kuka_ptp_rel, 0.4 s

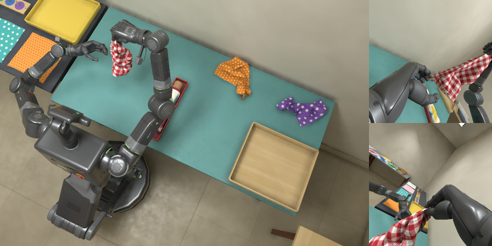R joints 116 14 -34 53 114 -88 -28, 508 -13 513, 1 58 -81, 1 81 58, 0, tips 14 40 126, 22 50 125, 4 50 127, -13 47 122, -28 49 110. L joints 54 55 -31 107 131 -38 40, 502 128 273, -25 -97 6, -97 25 1, 45, tips 15 -17 124, 21 -76 125, 4 -77 125, -12 -78 122, -28 -80 109. Torso joints 186. Base. Camera -3 -558 1626, 26 11 -96, 42 -91 1

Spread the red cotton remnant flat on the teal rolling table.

R: PTP_REL {A1 1.29, A2 -3.50, A3 2.09, A4 -8.02, A5 3.97, A6 -7.20, A7 -6.82}
L: PTP_REL {A1 0.31, A2 -2.33, A3 -0.03, A4 -0.31, A5 1.37, A6 -2.54, A7 -0.66}
L: GRIP(43.9)
L: SET_thumb({thumb_x -0.1, thumb_y -1.2, thumb_z 0.0})
L: SET_little({little_x -0.1, little_y 1.3, little_z 0.0})
